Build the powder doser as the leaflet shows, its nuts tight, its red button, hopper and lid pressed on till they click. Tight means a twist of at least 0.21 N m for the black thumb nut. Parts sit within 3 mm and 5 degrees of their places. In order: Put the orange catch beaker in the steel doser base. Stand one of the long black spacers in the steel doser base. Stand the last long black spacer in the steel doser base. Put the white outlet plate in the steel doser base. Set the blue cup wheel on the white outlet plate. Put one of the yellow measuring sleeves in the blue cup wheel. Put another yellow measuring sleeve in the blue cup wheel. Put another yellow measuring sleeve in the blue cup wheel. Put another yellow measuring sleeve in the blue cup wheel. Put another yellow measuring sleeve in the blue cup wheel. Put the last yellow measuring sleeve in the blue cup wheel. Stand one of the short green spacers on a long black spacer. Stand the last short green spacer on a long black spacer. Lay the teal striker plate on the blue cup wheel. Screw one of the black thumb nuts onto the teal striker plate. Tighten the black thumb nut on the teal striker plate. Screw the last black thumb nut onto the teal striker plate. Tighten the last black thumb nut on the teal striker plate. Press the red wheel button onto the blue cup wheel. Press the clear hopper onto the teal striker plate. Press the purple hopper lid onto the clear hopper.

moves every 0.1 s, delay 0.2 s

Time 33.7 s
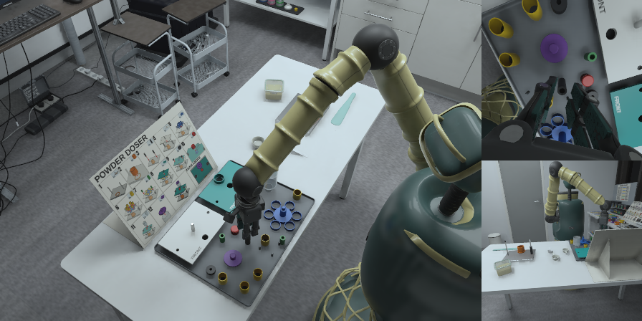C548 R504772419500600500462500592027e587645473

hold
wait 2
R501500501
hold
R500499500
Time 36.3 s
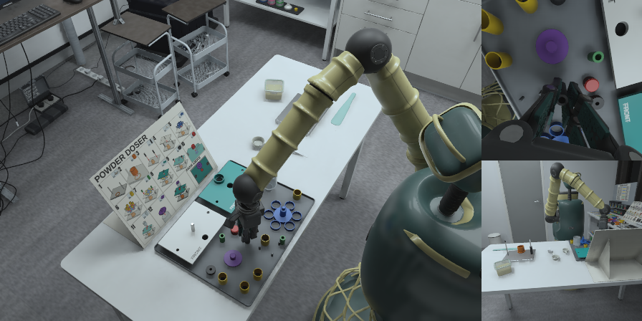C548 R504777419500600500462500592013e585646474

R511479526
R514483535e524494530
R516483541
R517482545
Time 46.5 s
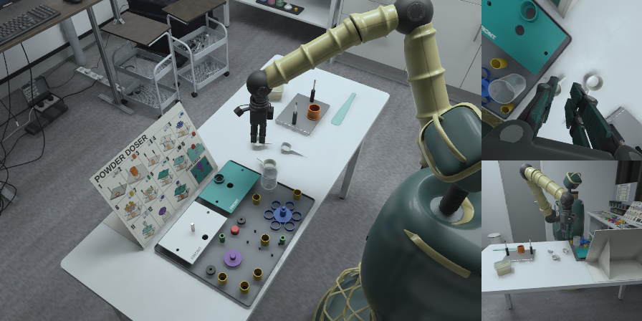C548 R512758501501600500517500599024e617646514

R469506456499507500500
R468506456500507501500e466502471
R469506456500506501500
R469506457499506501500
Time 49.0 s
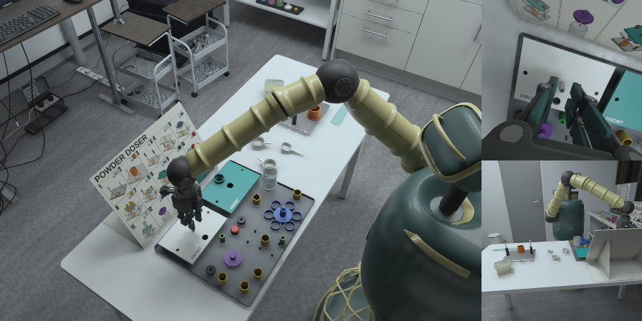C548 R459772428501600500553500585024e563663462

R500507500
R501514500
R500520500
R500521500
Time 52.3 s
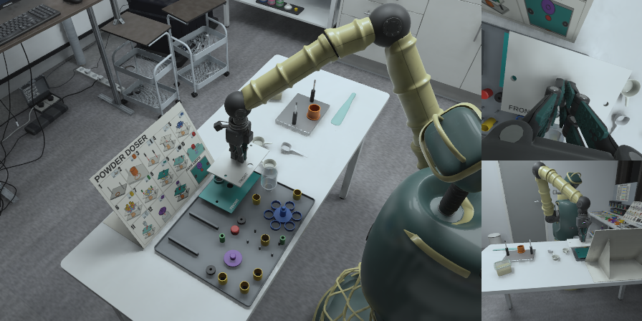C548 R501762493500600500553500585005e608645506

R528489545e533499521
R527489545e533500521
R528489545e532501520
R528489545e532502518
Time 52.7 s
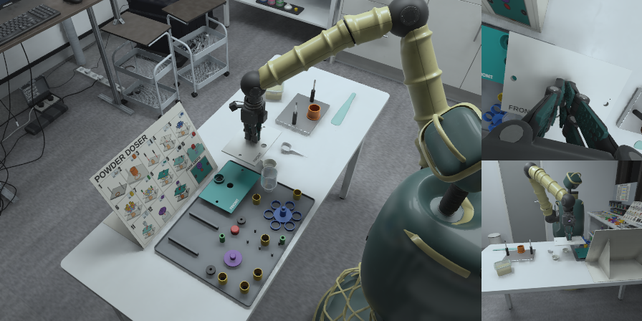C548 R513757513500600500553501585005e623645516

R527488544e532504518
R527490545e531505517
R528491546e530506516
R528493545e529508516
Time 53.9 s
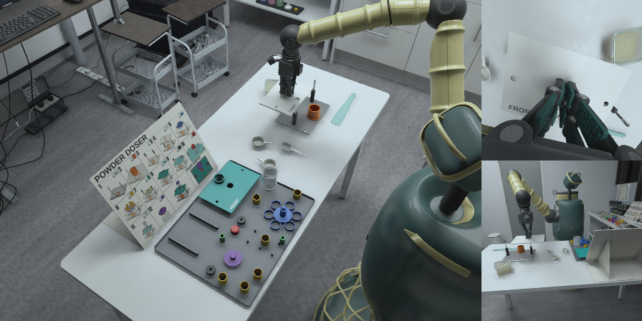C548 R546752565500600499553500584005e656654536

hold
R501498500
R507499503
R515499508
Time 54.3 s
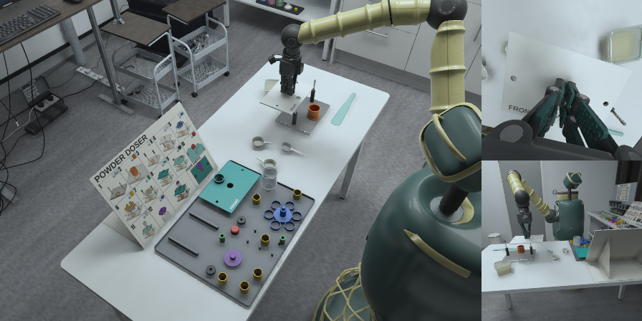C548 R547751566500600500553500584005e657654536

R525499514
R531499517
R530498516e528506505
R525498513e524506504
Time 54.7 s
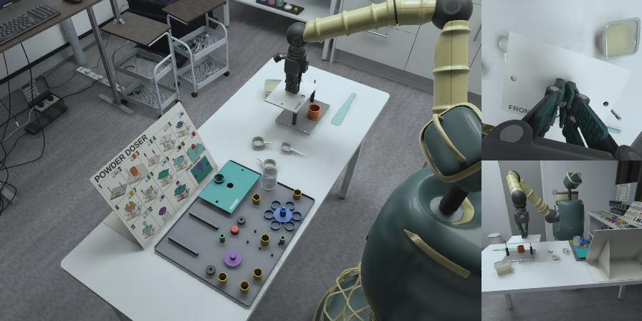C548 R555751570500600500554500584005e666655537

R520499511e518504502
R515499507e513503501
R509503504e506502501
R503507501e501502502
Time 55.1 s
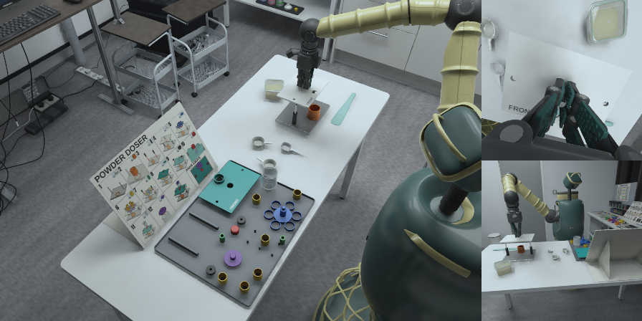C548 R565751576500600500553500585005e675657538

R500508500e499502502
R500507500e498502502
R500506499e498502502
R499507499e498502502
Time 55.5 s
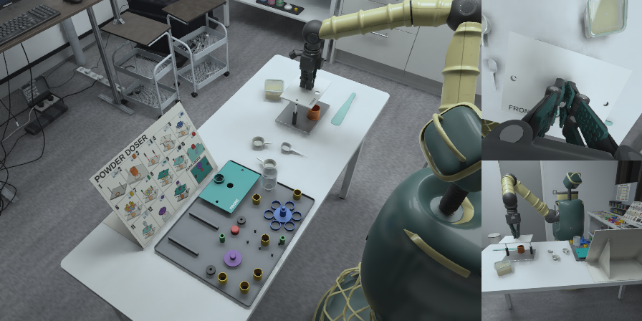C548 R567755577500600500554500584005e675658539

R500509499e498502502
R500508499e499502502
R500503499
hold
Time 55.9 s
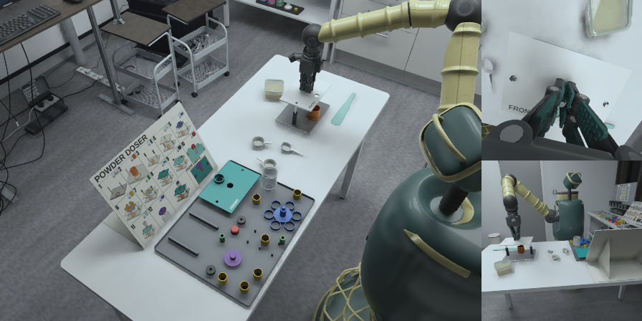C548 R567759577501600500553500584005e674659540

hold
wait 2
R499499499
hold
hold
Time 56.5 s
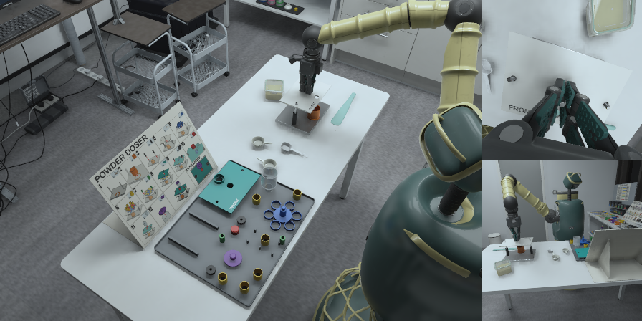C548 R567759577500600500553500584005e674659540

hold
R500504499
R500511499
R499516500
R500517500
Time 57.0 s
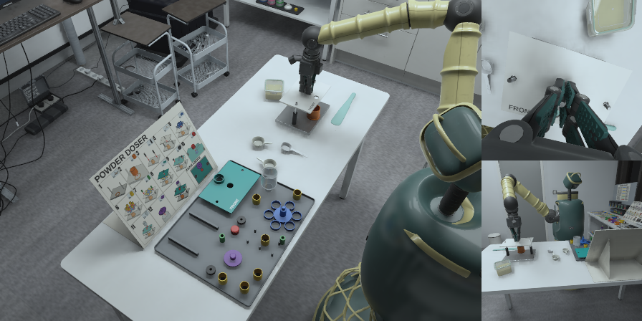C548 R567761576500600500553500584005e673660541

R500514499e498505505
R500508499e499504504
Re499501502
R499499499
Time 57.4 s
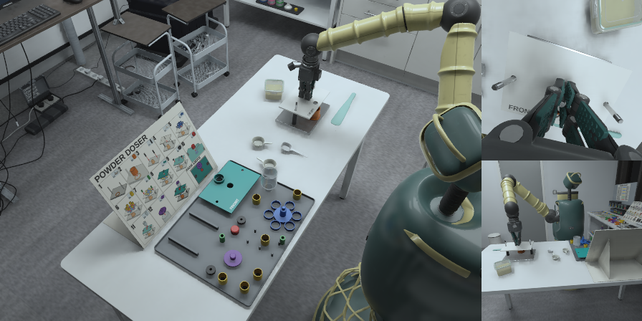C548 R567768577501600500554500584005e672662543

hold
hold
R500500500500500500518
hold
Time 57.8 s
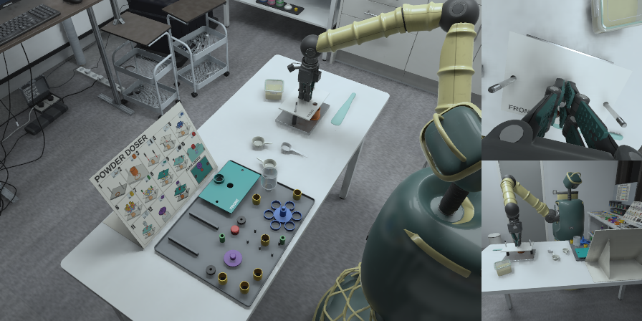C548 R567769577501600500554500584005e671661543

hold
R500499499
R500498499
R500491499
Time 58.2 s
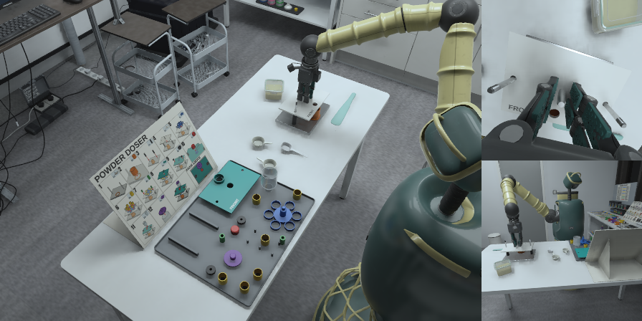C548 R567769577501600500554500584024e671661543

R500482499
R500473498e507494493
R499470496e507493492
R497476488e503491490
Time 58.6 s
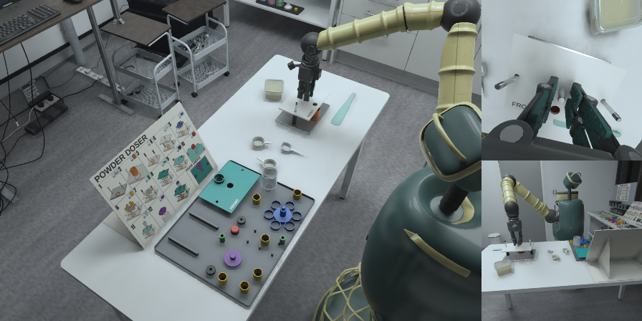C548 R567763576500600500554500584024e673660541

R494485477500501500508e500489489
R492493465e496488488
R490498457e493487487
R488500452e491486485
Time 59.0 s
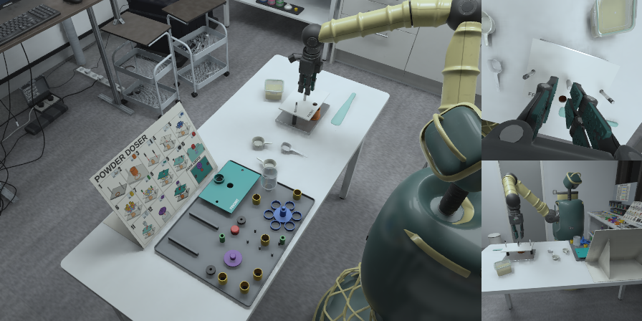C548 R565754569500600500554500584030e673655536

R488500449500500500500e489485485
R488502449e487485485
R488504449e485486484
R488505449e483488484
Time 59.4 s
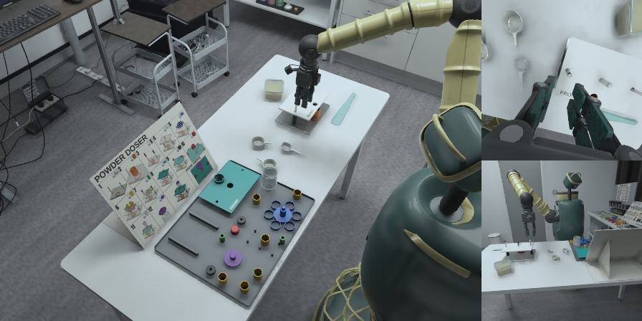C548 R560754548500600501554499584032e668648529

R488505448499501500500e482488484
R488505448e480488483
R487506449e479488482
R488506449e478488482
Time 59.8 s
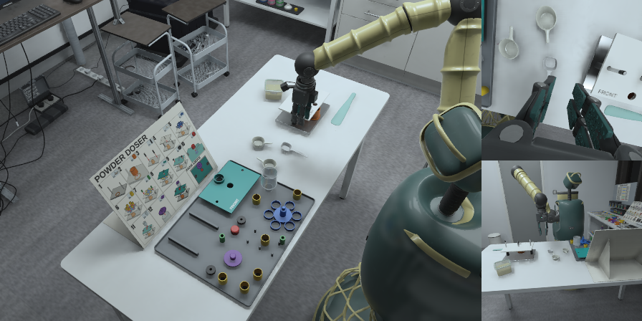C548 R555757525501600501555499583032e660642520

R488505449e477489481
R487505448e476490479
R487506448e475491478
R488507449499501500500e474491477
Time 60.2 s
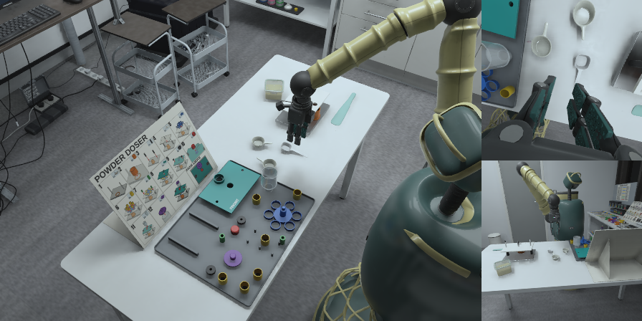C548 R549759502501600501555499583032e649636510

R488507449e473492477
R488509449e472493476
R488511450499500501500e471495474
R487512450e470496473
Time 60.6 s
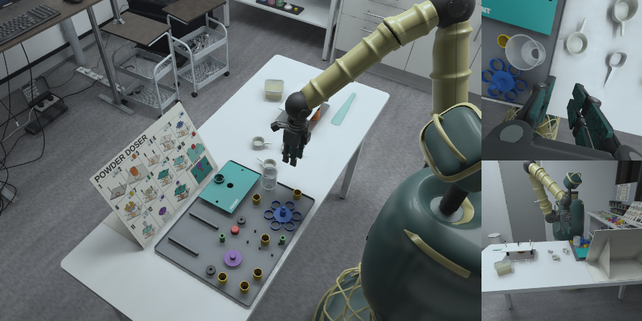C548 R544762480501600501556499583032e636632498

R487513450e469498473
R488515452e469500473
R489515456499501500500e471501474
R491512467
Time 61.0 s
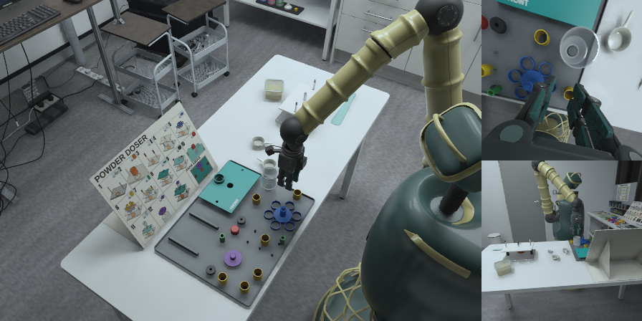C548 R538768458501600501556499583032e622631485

R494508478
R497504489
hold
hold
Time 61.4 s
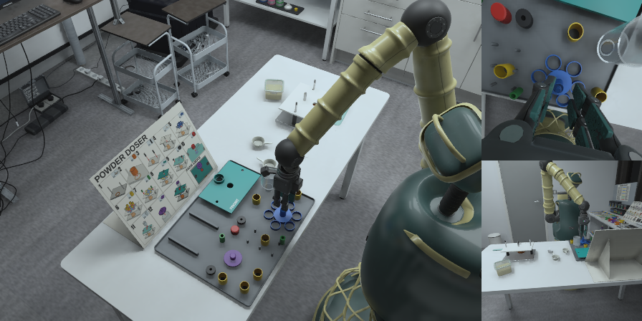C548 R535773445501600501557499582032e615631477

hold
hold
hold
hold
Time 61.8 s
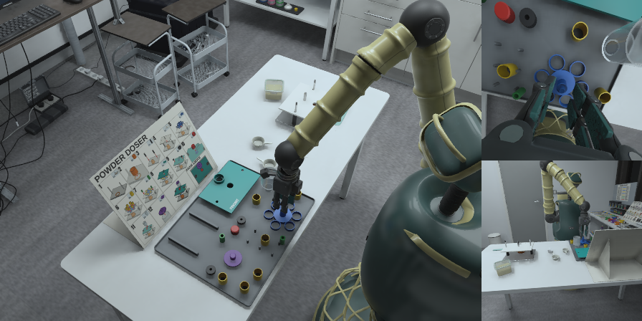C548 R535773444500600500557500582032e615631478

R501500500
hold
R500500500
hold
R500502500
R500508500
R500516500
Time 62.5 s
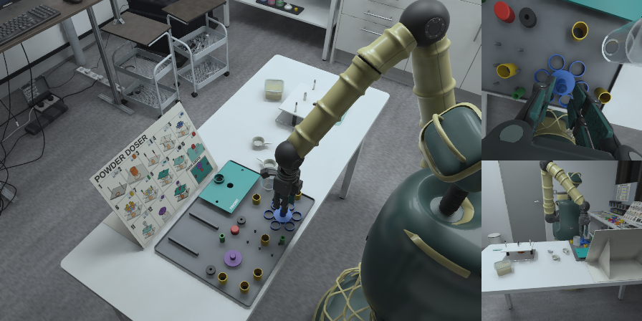C548 R535773445500600500557500582032e615631478

R500521500
R500522500
R500519500
R500514500
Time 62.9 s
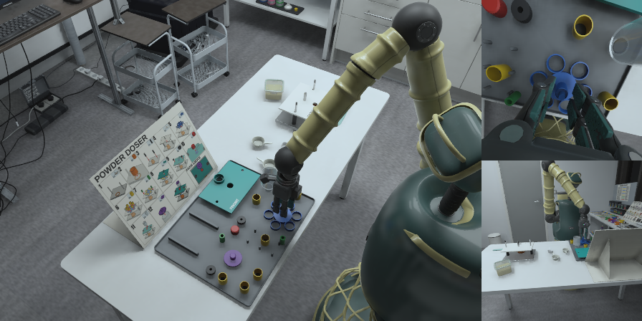C548 R535782445501600500557500582032e608633475

R500508499
hold
hold
R501499500500500500479
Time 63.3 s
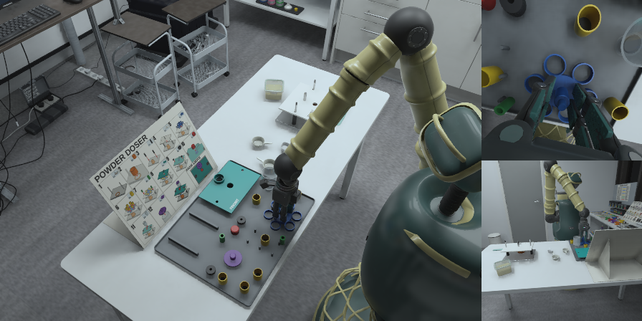C548 R535786444500600500557500582032e605634474

hold
R500500500
hold
R500499500e501500504
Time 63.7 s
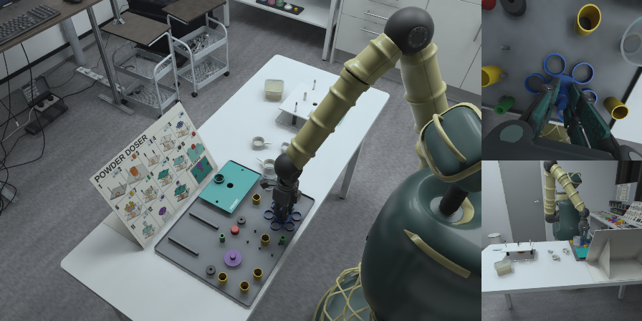C548 R535786444500600500557500582017e605634474

R500491500e507498506
R500480500500501500490e516494505
R500466499500503500500e526490506
R500455500500504500500e534488507
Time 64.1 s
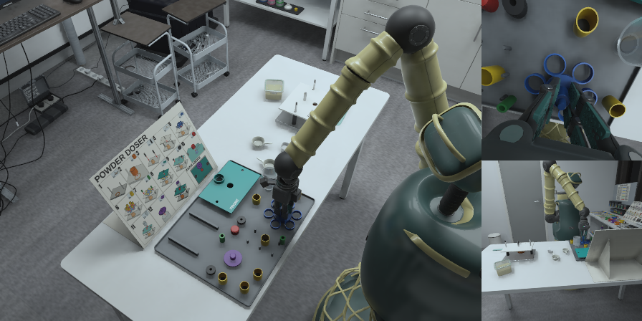C548 R535782444500600500557500582017e609633476

R501451504500504500500e537488508
R502452509500504500500e536490510
R505459521500504500500e535495518
R508469534500504499500e532503537
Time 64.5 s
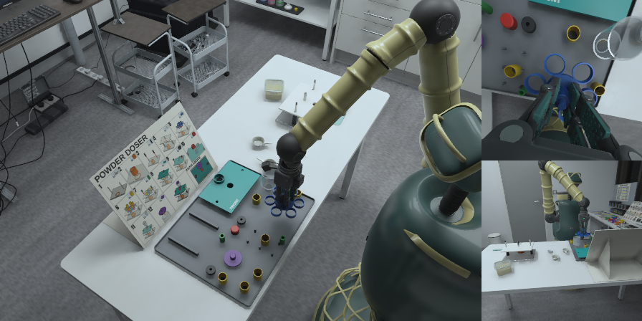C548 R536761446500600500562500578017e625628479

R510482544500504499500e528508541
R510491550500505500500e526507532
R512495550501505500500e525505526
R513496551501505500500e524505522
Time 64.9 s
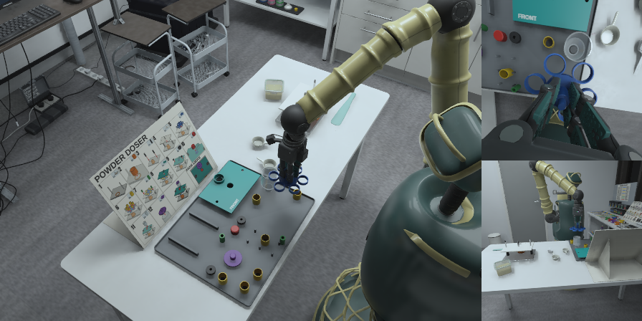C548 R540752464500600499567501574017e638630495

R512497553501505500500e524506521
R512497553501504499500e524508520
R512497552501504499500e523508518
R512497552501505500500e522508518
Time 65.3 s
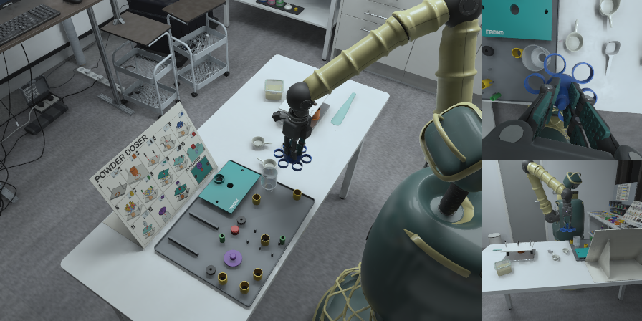C548 R545750487500600499572501569017e650633506

R512496552501505500500e522508518
R512496553501505500500e520509517
R512496553501505500500e519510515
R512497552501504499500e517510515
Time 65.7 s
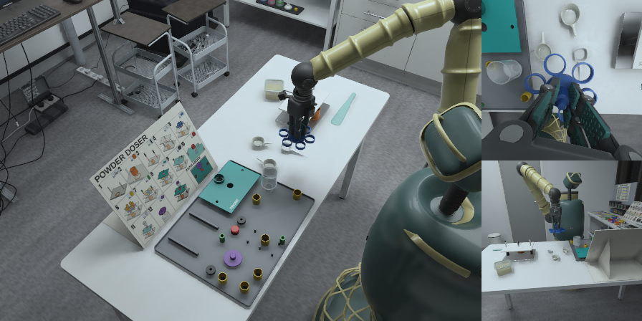C548 R551748510500600499577501563017e660638515

R512498552501504499500e515510515
R512498552501505500500e514510514
R512498553501505500500e513510513
R512499553501505500500e511511513
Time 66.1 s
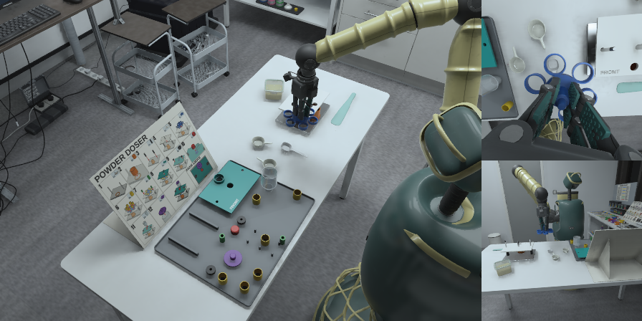C548 R557747533500600499581501558017e668643522

R512499553501505500500e509511514
R512500552501505499500e507511513
R512500550501504499500e505511513
R510501546501504500500e504511512
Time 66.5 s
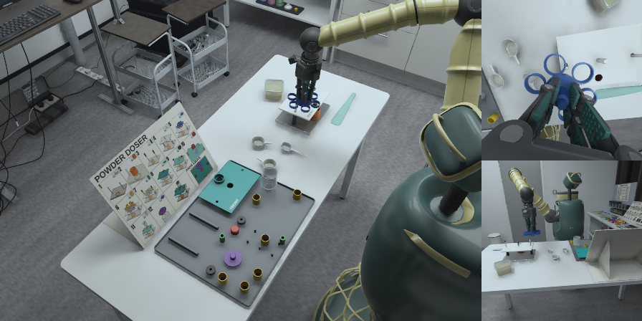C548 R562746557500600499586501552017e673648529

R508503536501503500500e502508509
R506507525501502500500e499506507
R504510518502502500500e498505506
R503512513501502500500e498505506
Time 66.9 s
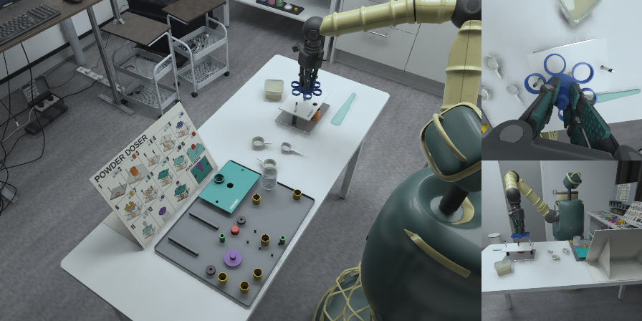C548 R566748573500600499588501548017e674653533

R502508507e498503504
R500503502e499501501
Re499500500
hold
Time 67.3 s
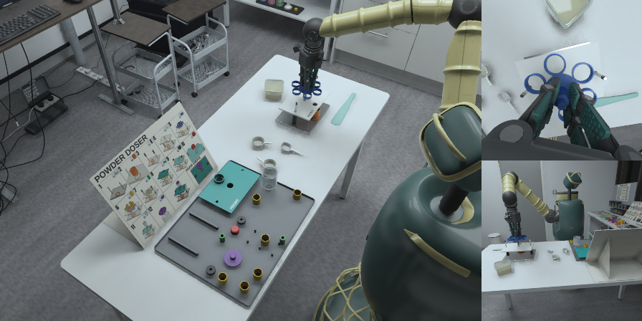C548 R567752577500600500589500546017e673654535

R500499500
hold
R500502499
R500508499
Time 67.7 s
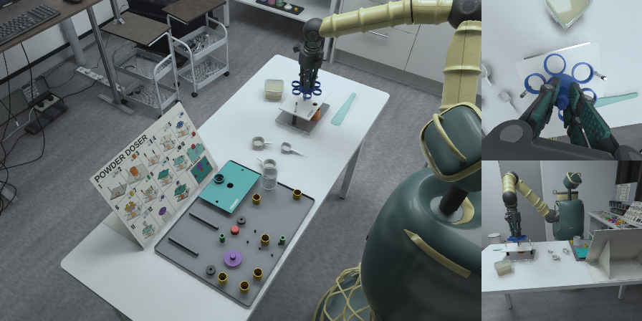C548 R567752577500600500589500546017e673654535

R499511500
R499510500
R500508499
R501507499
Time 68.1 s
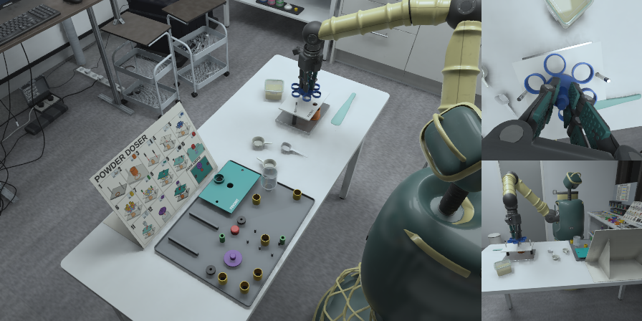C548 R567756577500600500589500546017e672655536

R501505500
R500502500e502503502
hold
hold
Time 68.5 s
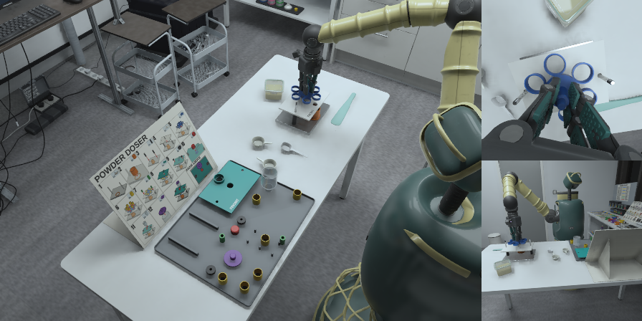C548 R567758577500600500589500546017e672656537

hold
R500505499
R500512499
R500515500
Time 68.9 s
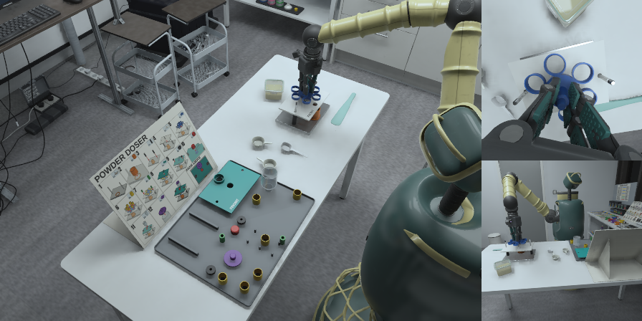C548 R567759577500600500589500546017e672656537

R500514500
R500511499
R500507499e500503504
hold
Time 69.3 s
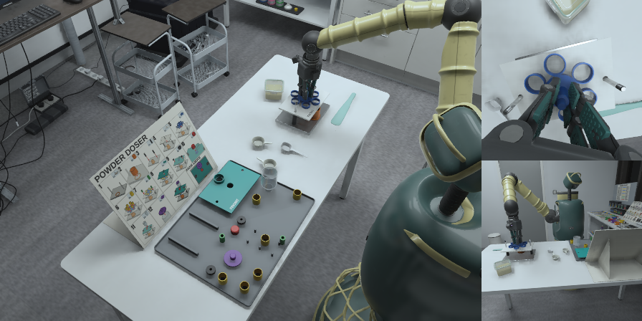C548 R567766577500600500589500546017e670657538

R500501500
hold
hold
R500501500500500500515
hold
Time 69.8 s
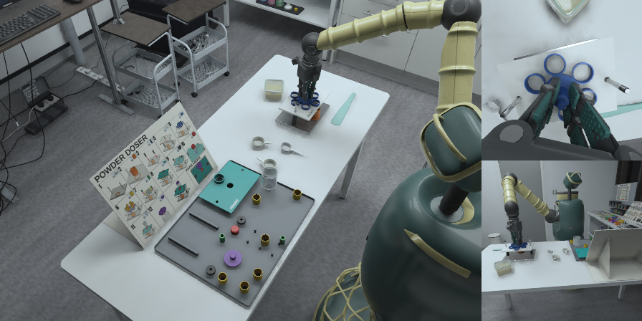C548 R567766577500600500589500546017e670658539

hold
hold
R500494499
R500485499
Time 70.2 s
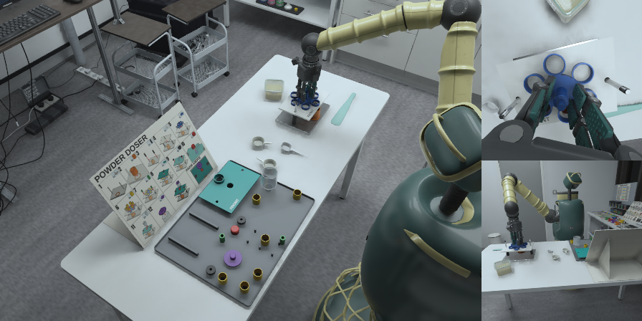C548 R567767577500600500589500546032e670658539

R500476498
R499469497e508494492
R498471492
R497482483
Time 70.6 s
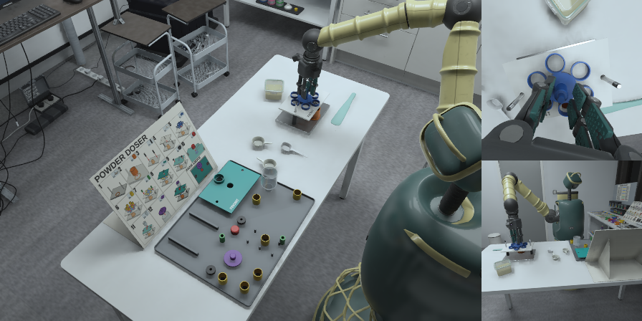C548 R567759576500600500589500546032e672655536

R495493471500500500503
R494501460e498489488
R493505453e495488487
R492507450e492487486
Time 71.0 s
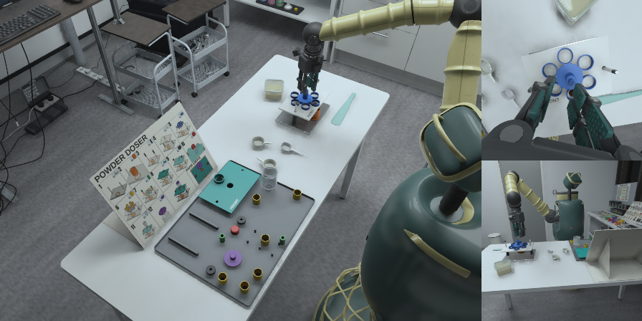C548 R565753567500600500589500546035e673651531

R492509448e490487485
R492510447e488488485
R492511447e485488485
R492512448e483489485
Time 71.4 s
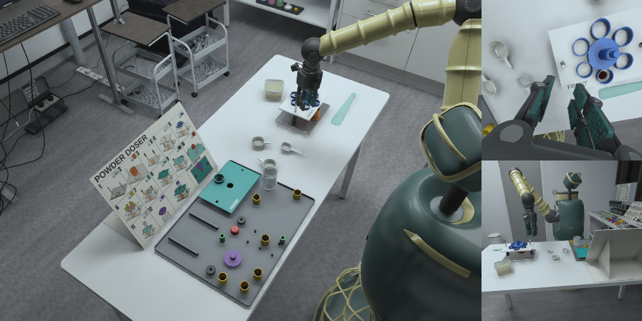C548 R562756544500600501589500546035e668644524

R492512448e481489484
R492511447499500500500e479489483
R492511447e478489482
R492512448e476490481
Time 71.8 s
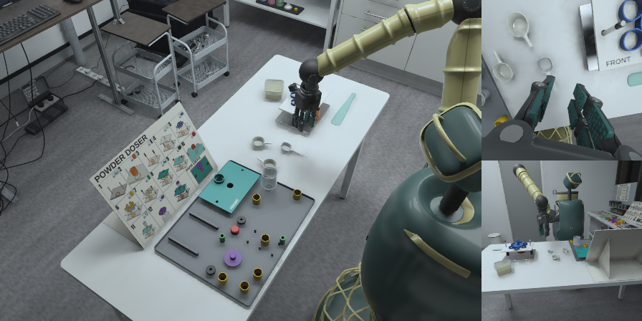C548 R558761521500600501589500546035e659638515

R491512448e475491480
R491512448e473492479
R492514448e471492478
R492516449499500500500e469493477
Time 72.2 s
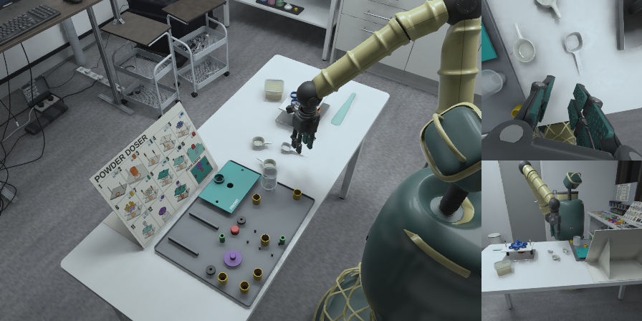C548 R555767498500600501589499546035e647633505

R492518450e467496476
R492519452e466497476
R493517461e470499479
R495514472e478500485
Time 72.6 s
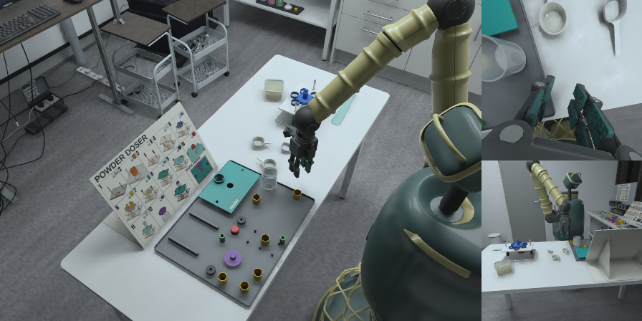C548 R551774476501600501589499546035e632631493

R497509483
hold
R500500499
hold
